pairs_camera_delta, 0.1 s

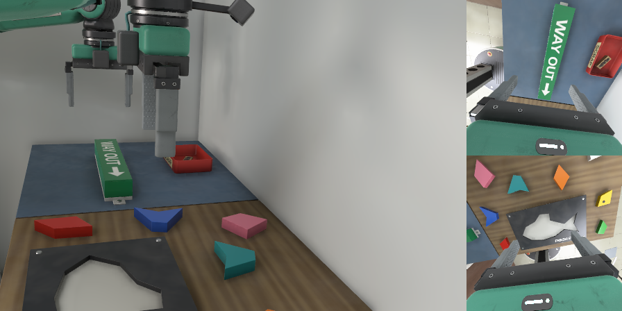R -90 -28 526, -7 95 29, 30 30 -91, 110. L -297 -122 993, -7 96 28, 94 -3 35, 110. Base. Camera 374, 7 -95 -29

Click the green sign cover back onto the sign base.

done
